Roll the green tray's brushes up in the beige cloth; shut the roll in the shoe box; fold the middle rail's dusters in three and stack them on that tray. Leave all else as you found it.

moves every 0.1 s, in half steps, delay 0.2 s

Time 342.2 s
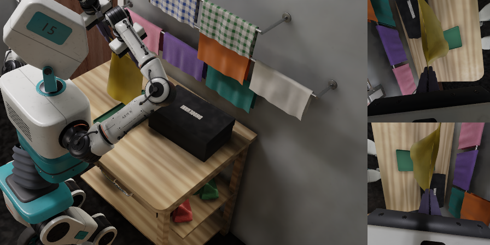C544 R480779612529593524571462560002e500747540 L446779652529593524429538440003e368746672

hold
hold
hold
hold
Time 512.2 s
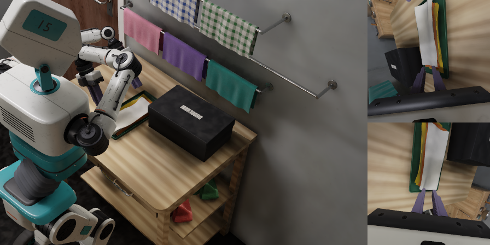C544 R439844622538586465563448442022e467766597 L472844665553571453447571547022e365807675

R499496503
hold
hold
hold
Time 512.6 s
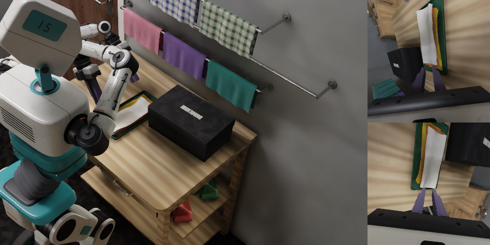C544 R438841623538586465563448442022e466765598 L471842666553571453447571547022e365806675

R505484492504498505520 L489482500504500500520
R513466482508498510538 L477464500507502502539
R517460477511500513500 L470456501510502503500
R519462476511500513540 L469460503510500503540
R522462474511500513536e556466451 L465460503510500503530
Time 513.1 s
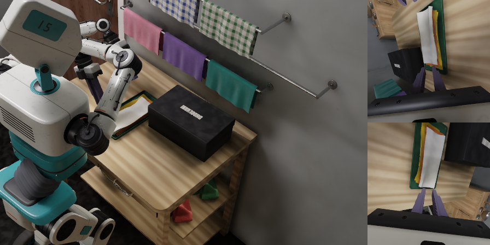C544 R440836621534589469566454441030e474761593 L467837666552573455447569550036e361803677

R524462472511500513530 L462460501508500503526
R527464469512500515500 L460460502508500503500
R528464468512500515513 L458462503510500503514
R534464466512500515500 L456466502510500505500e465472503
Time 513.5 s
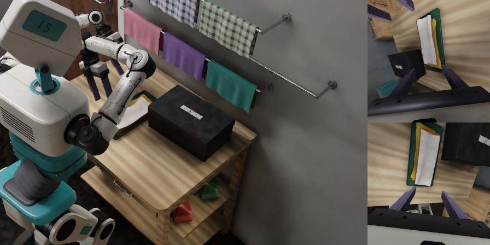C544 R444828615525594478570467437092e487754581 L460828667550577460445564554091e355798678

R537466462513500517512 L451466501510500505512e465466503
R540466459515500516500 L447466501511500507500e460474500
R543466456515502516511 L444466500513498506511
R547466454515500518500 L442466500513498506500
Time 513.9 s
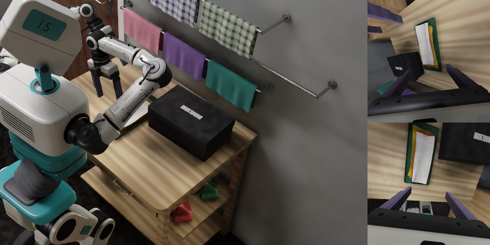C544 R452821607513598489574483435117e502753564 L450820667548581467443557559117e346792678

R545470455513500518500 L445472502511500507500
R528482472508500510500 L467482502
R510494492 L487494500503500501500
R501500502
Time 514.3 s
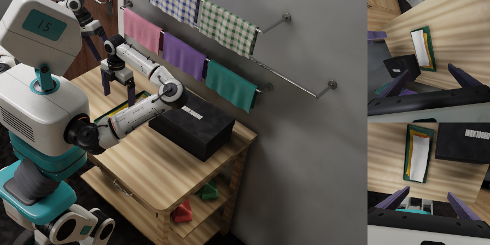C544 R462814598500600500575500433128e513758544 L438814667545586476440550563128e339788678

hold
hold
hold
hold
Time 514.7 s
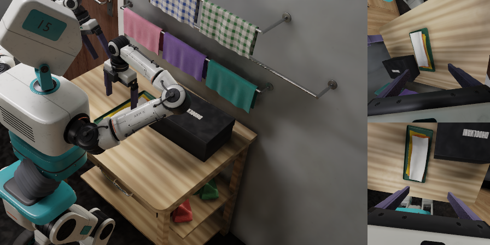C544 R462813598500600500575500434128e513758544 L437813667545586476440549563128e339788677

hold
hold
hold
hold
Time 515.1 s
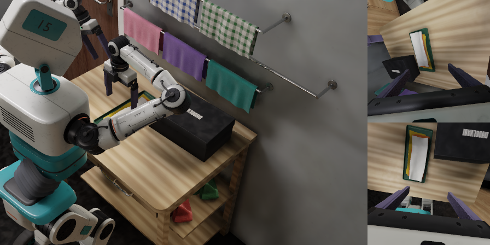C544 R462813598501600500575500434128e513757544 L437813667545586476440549563128e339788677

hold
hold
hold
hold
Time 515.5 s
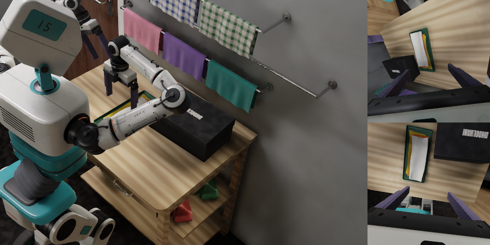C544 R462813598501600500575500434128e513757544 L437813667545586476440549563128e339788677

done
